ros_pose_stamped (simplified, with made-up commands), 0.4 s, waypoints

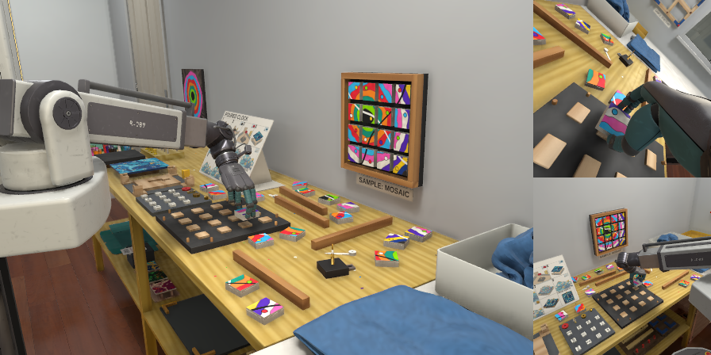R 470 291 867, 2 0 -100, 28 -96 1, 46, tips 15 14 122, 24 75 123, 6 75 123, -8 29 64, -17 31 57. Base. Camera 268 -893 1289, 21 94 -26, 97 -23 -4
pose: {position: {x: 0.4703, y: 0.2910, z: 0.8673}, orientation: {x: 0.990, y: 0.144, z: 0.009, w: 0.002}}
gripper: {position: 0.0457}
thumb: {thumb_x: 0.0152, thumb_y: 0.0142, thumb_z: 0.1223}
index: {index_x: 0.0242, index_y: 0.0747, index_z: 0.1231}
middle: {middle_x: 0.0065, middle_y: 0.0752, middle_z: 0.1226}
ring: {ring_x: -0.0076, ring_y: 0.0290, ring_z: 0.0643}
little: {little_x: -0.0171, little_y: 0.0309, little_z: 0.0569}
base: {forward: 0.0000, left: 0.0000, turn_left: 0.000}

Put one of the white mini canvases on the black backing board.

pose: {position: {x: 0.4689, y: 0.2927, z: 0.8601}, orientation: {x: 0.990, y: 0.140, z: 0.003, w: -0.003}}
gripper: {position: 0.0308}
thumb: {thumb_x: 0.0172, thumb_y: 0.0402, thumb_z: 0.1160}
index: {index_x: 0.0218, index_y: 0.0585, index_z: 0.1203}
middle: {middle_x: 0.0060, middle_y: 0.0619, middle_z: 0.1188}
ring: {ring_x: -0.0078, ring_y: 0.0293, ring_z: 0.0632}
little: {little_x: -0.0165, little_y: 0.0309, little_z: 0.0574}
base: {forward: 0.0002, left: 0.0000, turn_left: 0.000}
